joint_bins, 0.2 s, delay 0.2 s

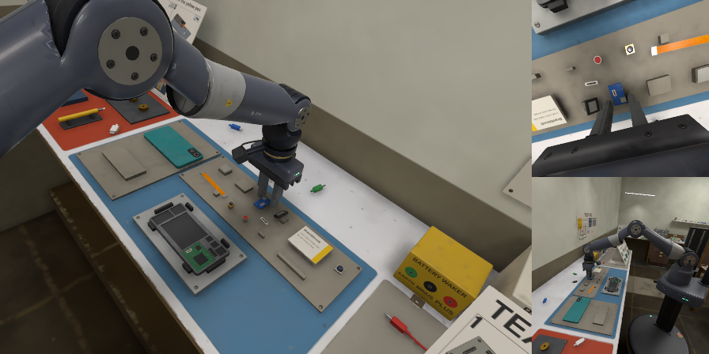R joints 56 73 41 0 66 1, 410 -529 22, 0 0 -100, 84 54 0, 29. Torso joints 544. Base. Camera -75 -350 522, 72 -24 -65, -20 -97 14

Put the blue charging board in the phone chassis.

128 127 131 129 125 128 42 128 128 128 128
